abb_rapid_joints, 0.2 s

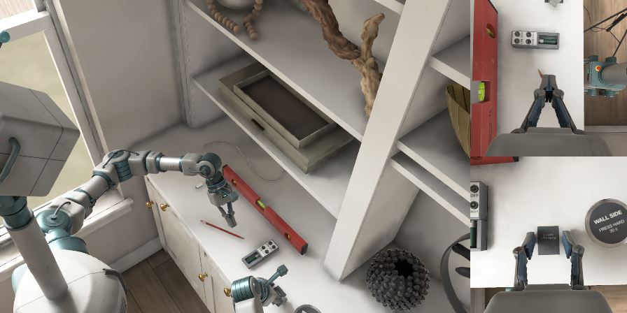R joints 60 42 -67 116 -143 84 62, 544 -159 18, 56 3 -83, 6 -100 0, 50. L joints 73 40 -64 92 -83 75 -41, 543 103 86, 2 -57 -82, -100 -4 1, 0. Torso joints 321. Base. Camera 118 -590 1356, 35 55 -75, 84 -54 0
T_ROB_R: MoveAbsJ [60.0,42.4,-66.5,116.1,-142.9,83.7,62.0], vmax, fine, tool0;
T_ROB_R: g_MoveTo 50.4;
T_ROB_L: MoveAbsJ [72.7,40.4,-64.4,92.2,-82.7,75.2,-41.5], vmax, fine, tool0;
T_ROB_L: g_MoveTo 0.0;
Set_torso [321.0];
Set_base [0.0,0.0,0.0];

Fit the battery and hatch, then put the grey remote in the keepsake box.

T_ROB_R: MoveAbsJ [60.0,42.2,-66.6,115.9,-143.0,83.6,62.0], vmax, fine, tool0;
T_ROB_R: g_MoveTo 33.4;
T_ROB_L: MoveAbsJ [72.7,40.2,-64.4,92.0,-82.8,75.2,-41.5], vmax, fine, tool0;
Set_base [-0.1,0.0,0.0];
